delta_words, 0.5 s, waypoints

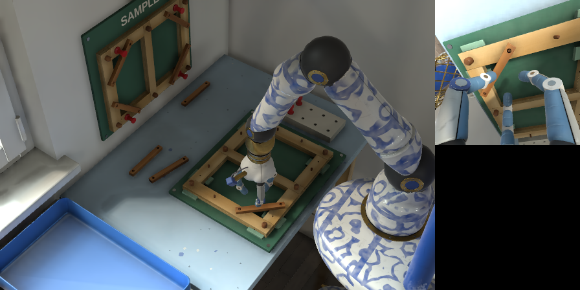R 102 1295 1052, 0 100 0, -15 0 99, 45, tips 0 -31 147, 27 15 147, -26 16 147. Base. Camera 1352, 0 72 69, 100 0 0

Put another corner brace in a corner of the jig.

R away 1 tipaway 0 open 1t500500500i500500500m500500500 B582464499
